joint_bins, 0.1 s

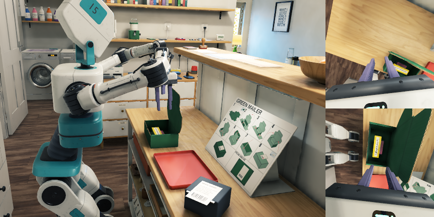R joints 112 19 -89 94 107 -95 -13, 435 -38 1002, 8 0 -100, 100 -1 8, 45. L joints 111 45 -88 95 -76 104 -95, 470 229 1018, 5 1 -100, 54 -84 2, 38. Torso joints 280. Base. Camera 132 -1316 1400, 22 93 -29, 98 -22 3

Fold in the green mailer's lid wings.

128 135 127 121 125 125 115 91 129 124 126 124 128 124 159 76 128 128 128 128
